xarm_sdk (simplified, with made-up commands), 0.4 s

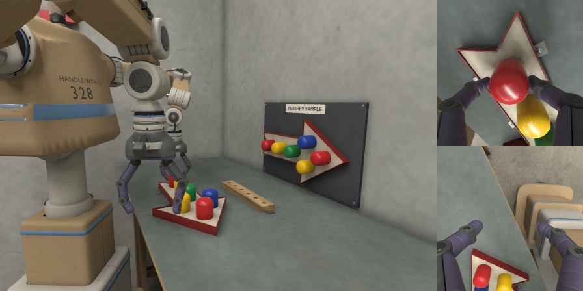R 320 -249 152, 0 0 -100, -100 -1 0, 75, tips 0 -46 146, 0 45 146. L 263 274 61, 0 0 -100, 100 0 0, 44, tips 0 29 145, 0 -31 146. Base. Camera 460 -737 351, -3 99 -16, 100 3 0
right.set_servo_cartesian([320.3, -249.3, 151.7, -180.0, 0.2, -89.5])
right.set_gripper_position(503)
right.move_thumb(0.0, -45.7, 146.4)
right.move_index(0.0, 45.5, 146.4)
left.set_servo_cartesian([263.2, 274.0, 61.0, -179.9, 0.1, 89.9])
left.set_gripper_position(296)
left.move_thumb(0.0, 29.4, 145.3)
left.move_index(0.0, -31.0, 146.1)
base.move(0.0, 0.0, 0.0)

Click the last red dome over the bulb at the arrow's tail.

right.set_servo_cartesian([320.1, -249.6, 151.7, -180.0, 0.2, -89.5])
right.set_gripper_position(504)
right.move_thumb(0.0, -45.6, 146.4)
right.move_index(0.0, 45.4, 146.5)
left.set_servo_cartesian([263.5, 274.1, 49.3, -180.0, 0.2, 89.9])
left.set_gripper_position(194)
left.move_thumb(0.0, -5.5, 130.5)
left.move_index(0.0, 19.0, 120.2)
